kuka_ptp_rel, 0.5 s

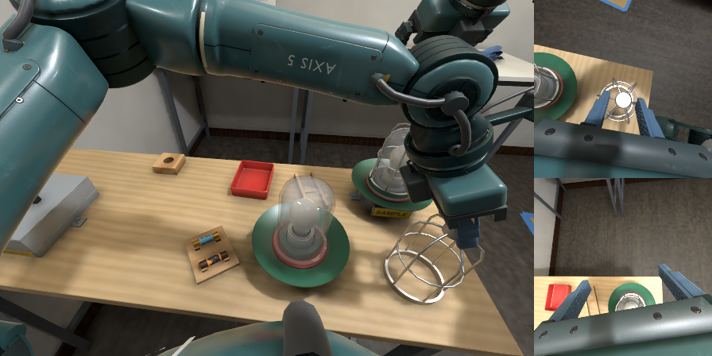R joints 95 34 -58 79 -110 97 26, 609 -206 274, 52 10 -85, 21 -98 2, 110. L joints 114 -4 -96 93 -68 50 5, 330 -216 157, 0 -52 -86, -100 0 0, 42. Torso joints 331. Base. Head 7 42. Camera 112 11 406, 74 10 -67, 13 -99 0

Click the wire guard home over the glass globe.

L: PTP_REL {A1 0.11, A2 -0.43, A3 0.23, A4 -0.61, A5 0.19, A6 0.24, A7 0.13}
L: GRIP(13.7)
